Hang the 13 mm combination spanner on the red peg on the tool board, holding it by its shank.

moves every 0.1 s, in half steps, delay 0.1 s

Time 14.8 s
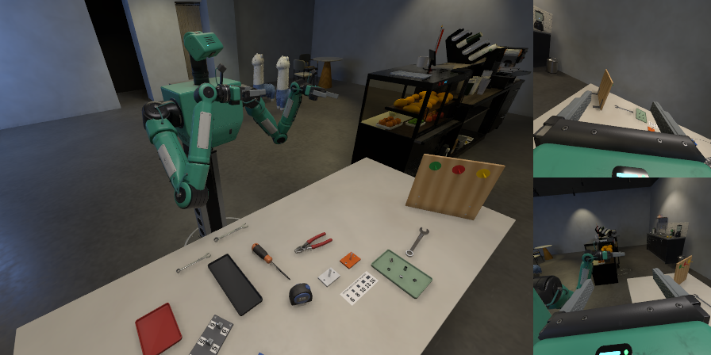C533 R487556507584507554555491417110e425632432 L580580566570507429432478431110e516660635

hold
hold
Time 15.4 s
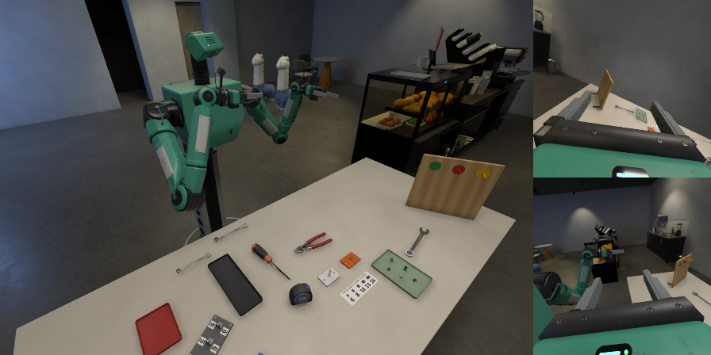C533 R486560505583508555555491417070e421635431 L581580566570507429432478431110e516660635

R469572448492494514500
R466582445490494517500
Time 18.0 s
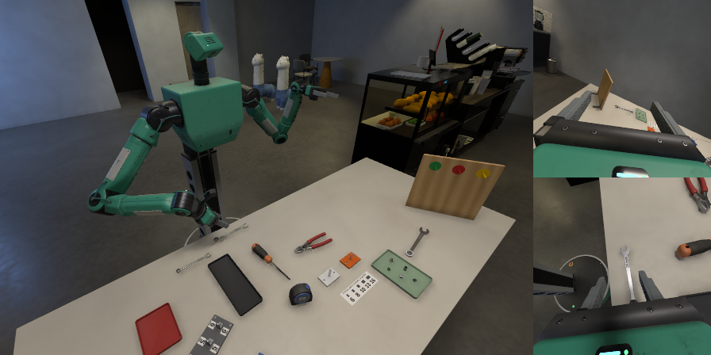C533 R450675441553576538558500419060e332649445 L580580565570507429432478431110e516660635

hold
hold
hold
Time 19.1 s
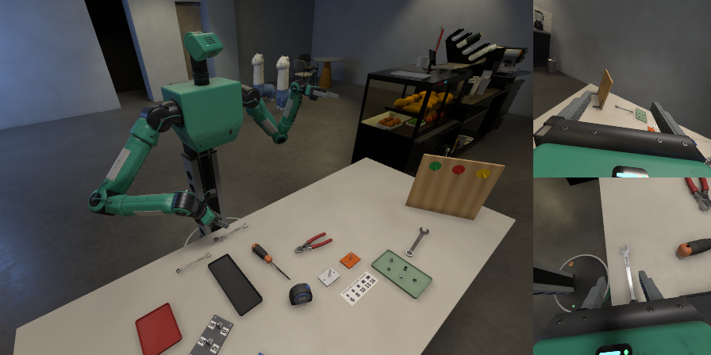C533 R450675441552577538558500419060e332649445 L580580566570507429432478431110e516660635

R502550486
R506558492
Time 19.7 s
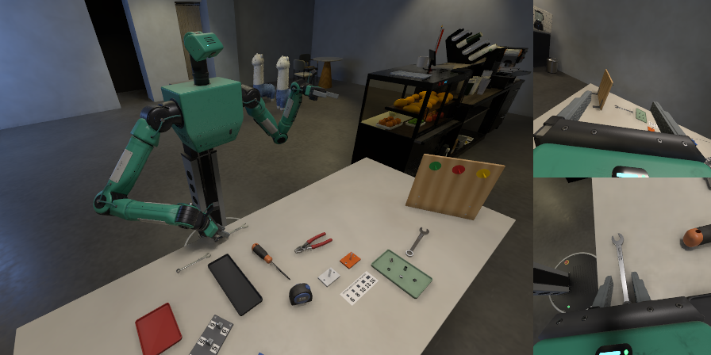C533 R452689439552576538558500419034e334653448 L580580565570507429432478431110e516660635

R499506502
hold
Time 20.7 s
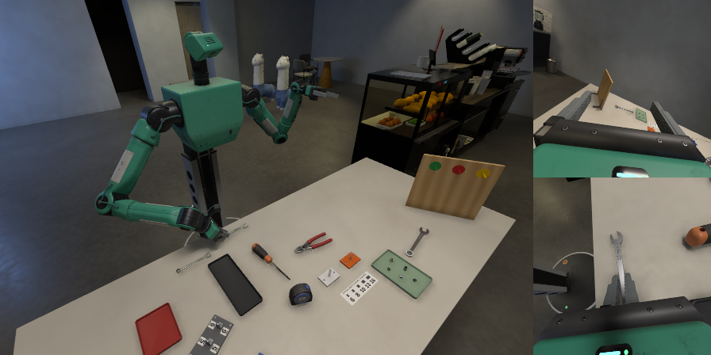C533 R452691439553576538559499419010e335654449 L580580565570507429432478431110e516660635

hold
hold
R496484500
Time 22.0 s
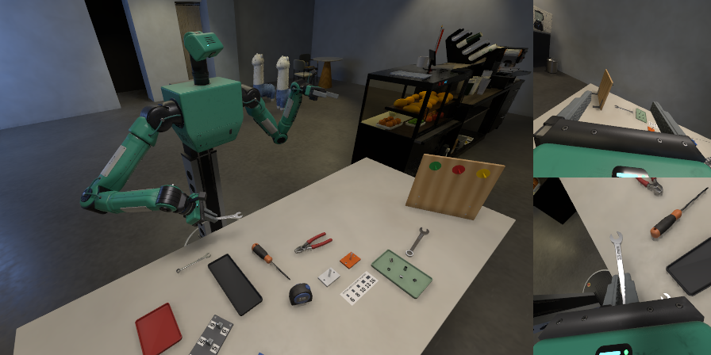C533 R444659430558574535518530406009e328643442 L580580565570507429432478431110e516660635

R457450454529542513500
R455454453530542512500
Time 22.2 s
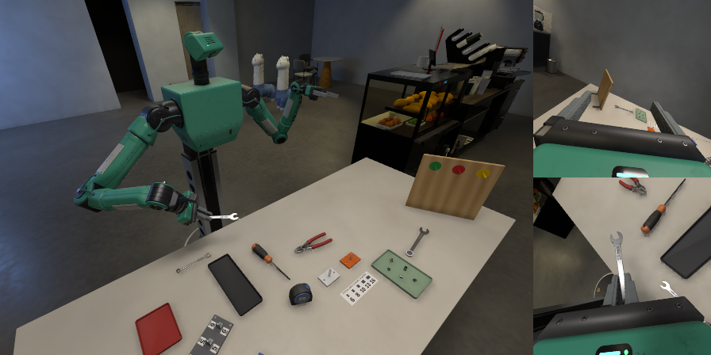C533 R440654425559573534502541409009e325639441 L580580565570507429432478431110e516660635

R455458450530542512500e471470502
R454464448532542512500e472472503
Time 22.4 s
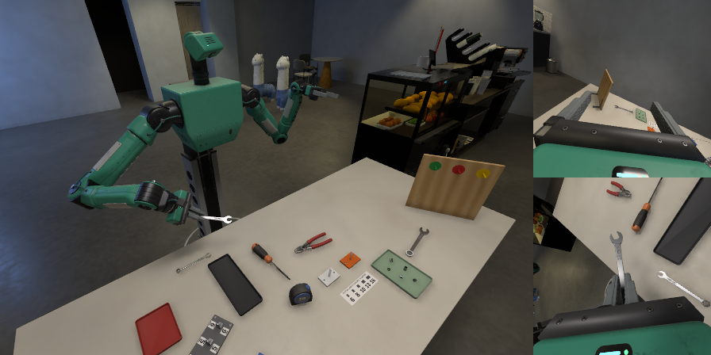C533 R436649420561572533486550415009e321635441 L580580565570507429431478431110e516660635

R452468447532542512500e472470503
R450470446532542512500e472470505
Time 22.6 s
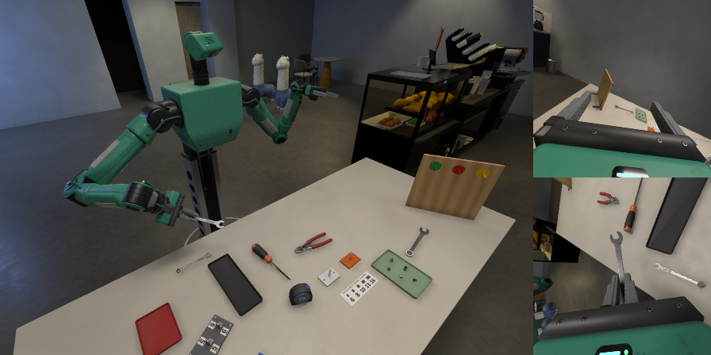C533 R431646415563571532471559425009e318632442 L580580565570507429431478431110e516660635

R450472446532540512500
R448474445530540512500
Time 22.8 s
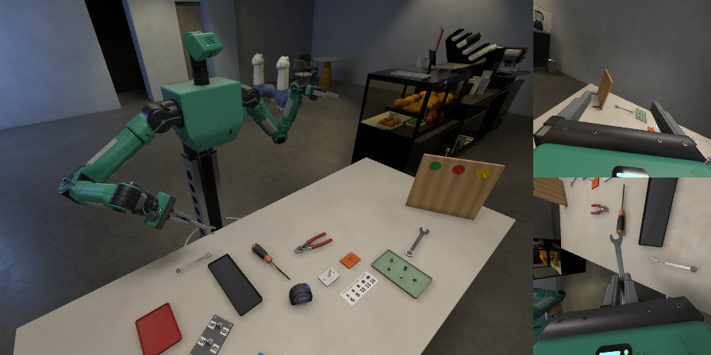C533 R426642409565570530458566438009e315629442 L580580565570507429431478431110e516660635

R449478444531542510500
R449480444533542511500
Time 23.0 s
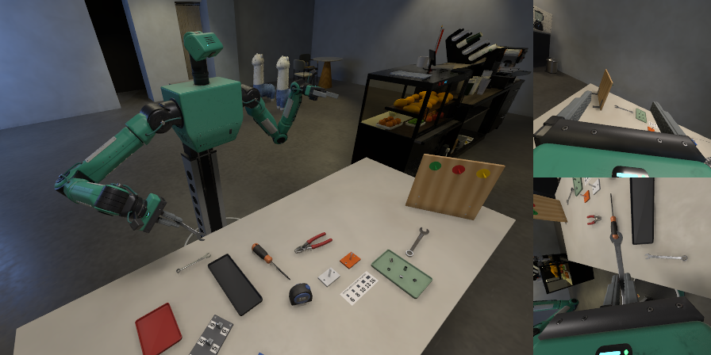C533 R420640403566569529447570452009e313626442 L580580565570507429431478431110e516660635

R449482444534540511500
R449482444533540511500
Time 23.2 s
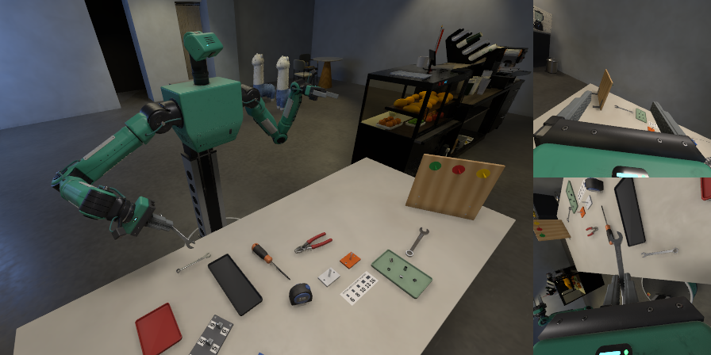C533 R415638396568568527439573470009e311623443 L580580565570507429431478431110e516660635

R449482444533540509500
R447484443533540509500
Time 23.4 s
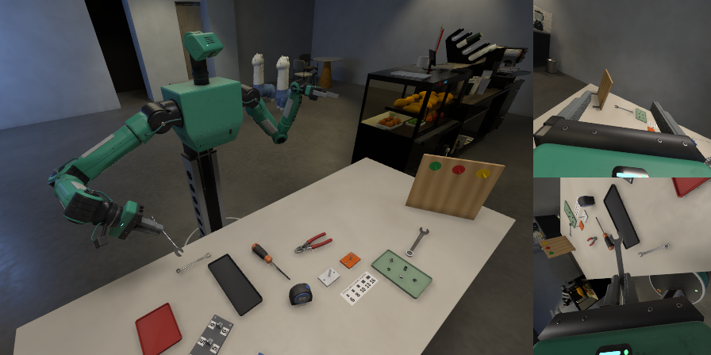C533 R409636390570567525433574489009e309621443 L580580565570507429431478431110e516660635

R448486441533538509500
R450488442535538510500
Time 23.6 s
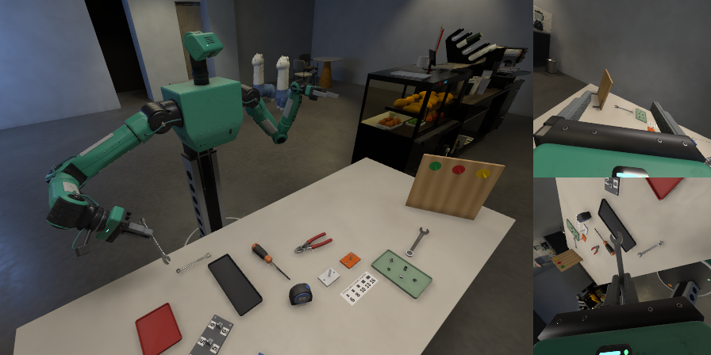C533 R404635384572566524431572508009e308618443 L580580565570507429431478431110e516660635

R450488442536540508500e499476488
R450488442536540508500e501478489
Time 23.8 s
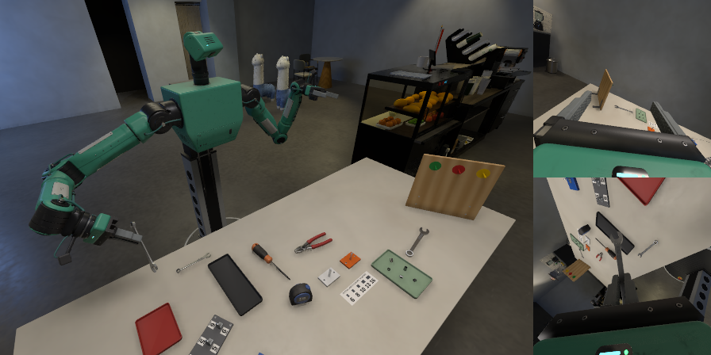C533 R399634377573565523431567527009e307615442 L580580565570507429431478431110e516660635

R450488442534538507500
R451488440534538507500
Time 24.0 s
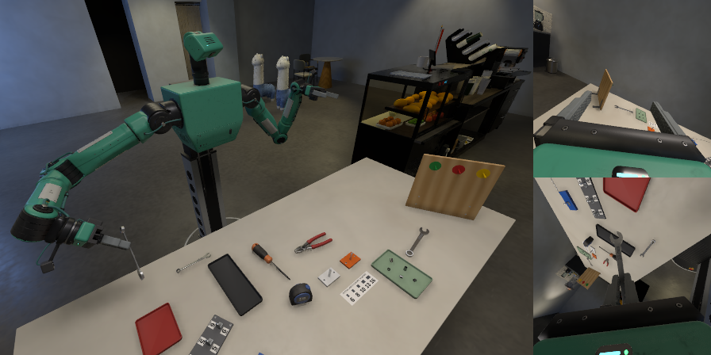C533 R393633371574563521435561546009e307613441 L580580565570507429431478431110e516660635

R451492440536538508500
R453492439537538506500
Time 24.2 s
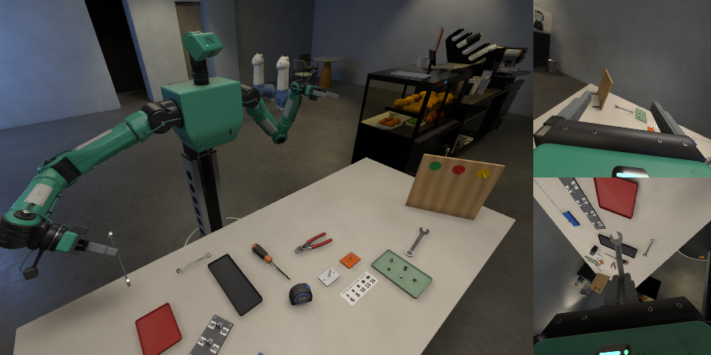C533 R388632364576562519441552562009e308609439 L580580565570507429431478431110e516660635

R453492439537538506500
R454494437537538506500
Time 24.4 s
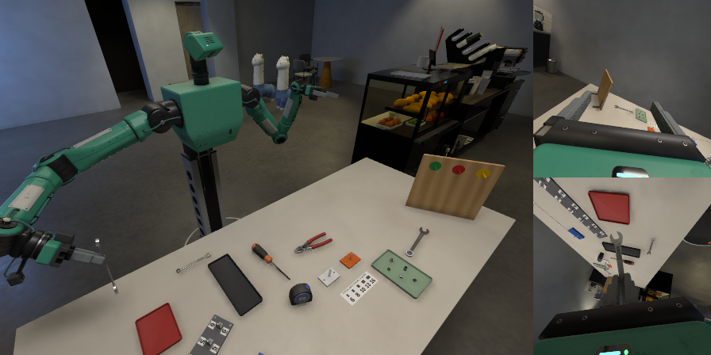C533 R383631357577561517450541576009e309605436 L580580565570507429432478431110e516660635

R455496435538538504500
R460500433536538503500
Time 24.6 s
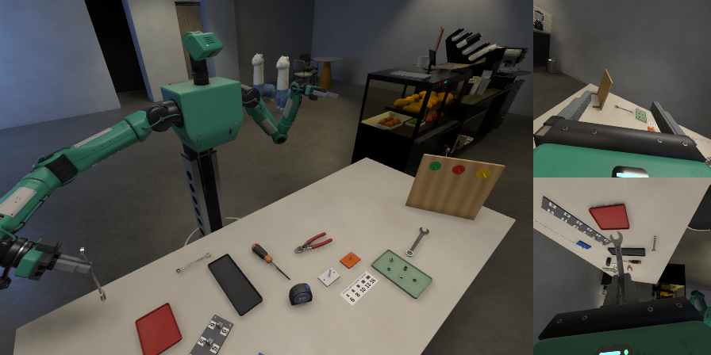C533 R378631350578560515460529587009e311604433 L580580565570507429432478431110e516660635

R469504433536536503500
R490510440531532503500
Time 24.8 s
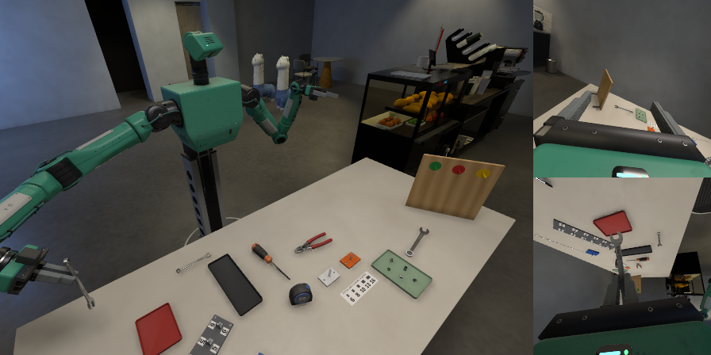C533 R373631343580559513473516595009e316606429 L580580565570507429431478431110e516660635

R511516452525524503500
R525518474516514503500
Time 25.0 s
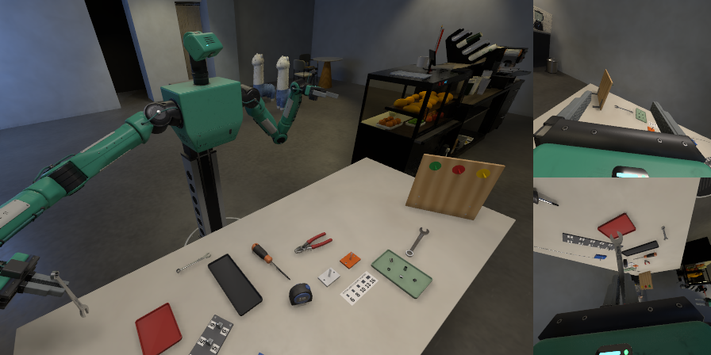C533 R372633336581558511483505598009e324607425 L580580565570507429432478431110e516660635

R529514494508506502500
R521506503
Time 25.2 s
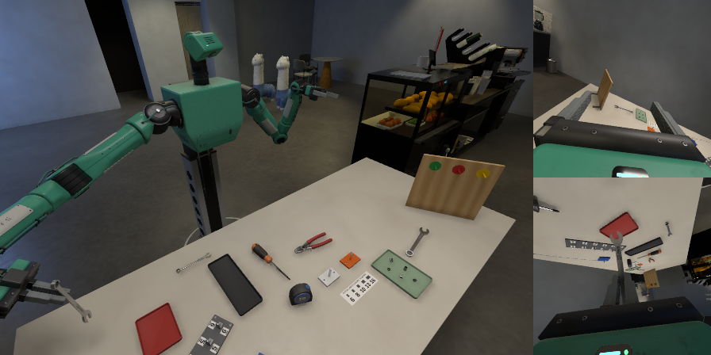C533 R375635334581558511487499599009e329608421 L580580565570507429432478431110e516660635

hold
R500496504498500499500
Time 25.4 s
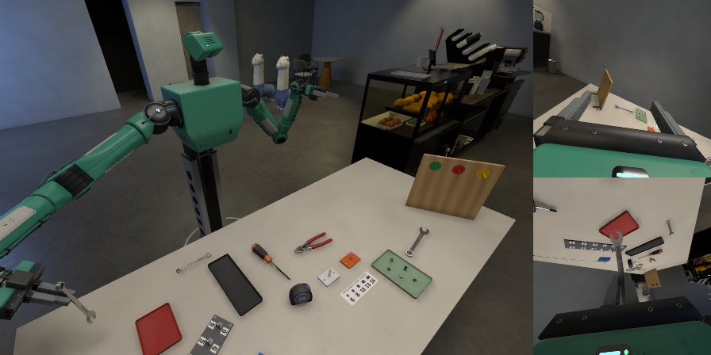C533 R377635334581558511488499599009e330609421 L580580565570507429432478431110e516660635

hold
hold
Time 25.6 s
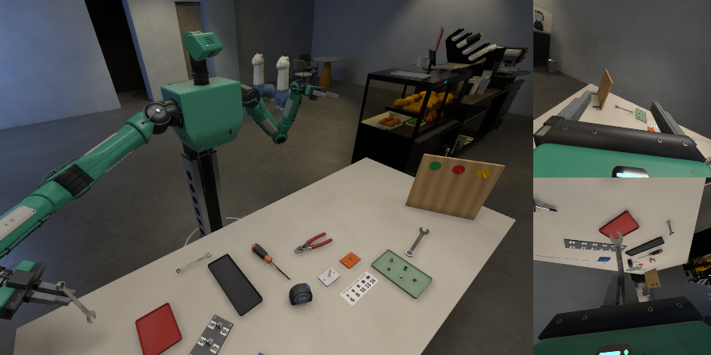C533 R377635334581558510488499599009e330609421 L580580565570507429432478431110e516660635

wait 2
R503496503
R502496505
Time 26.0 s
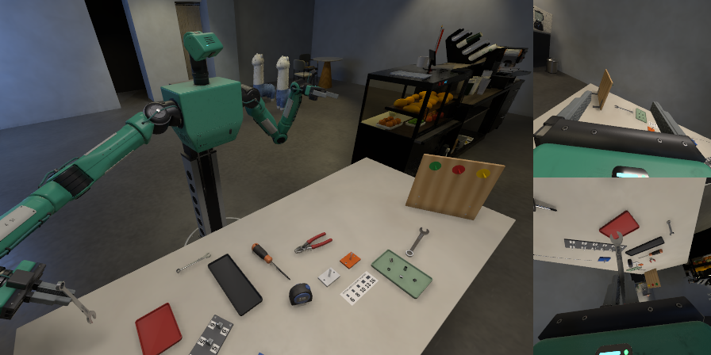C533 R377635334581558510488499599009e330609422 L580580565570507429432478431110e516660635

R502496505
hold
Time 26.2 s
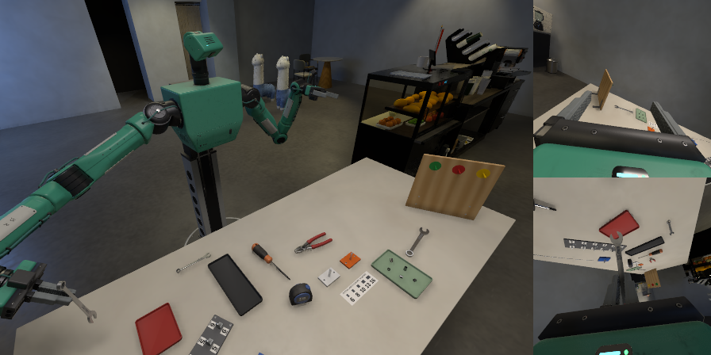C533 R377635334581558510488500599009e329609422 L580580565570507429432478431110e516660635

hold
B500500501
B503502505
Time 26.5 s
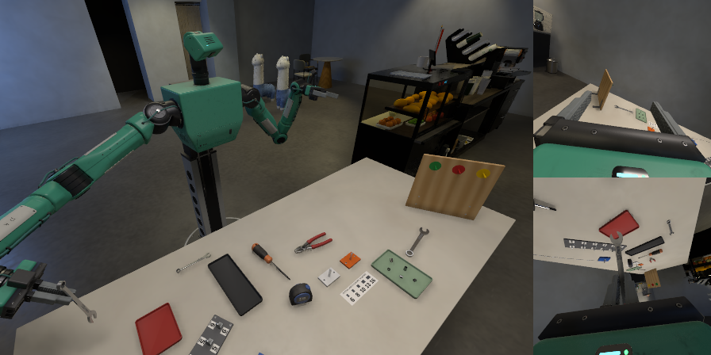C533 R377635334581558510488500599009e329609422 L580580565570507429432478431110e516660635

B508504513
B513508523
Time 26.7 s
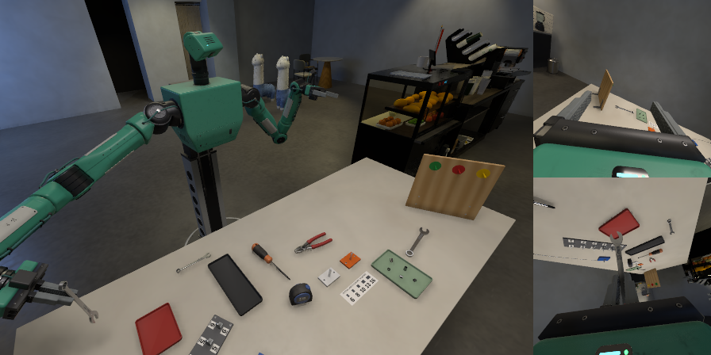C533 R380635334581558511487500599009e330609421 L580579567571507430432478430110e516660635

B518512532
B524515541
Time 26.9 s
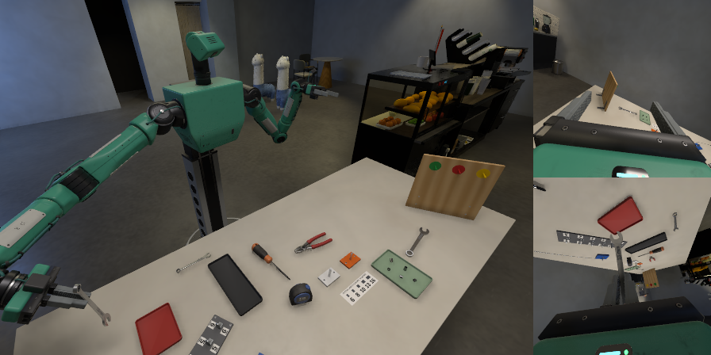C533 R392635331580558514483499599009e338609418 L583580572573507432435478427110e516660637

B529518549
B533521557
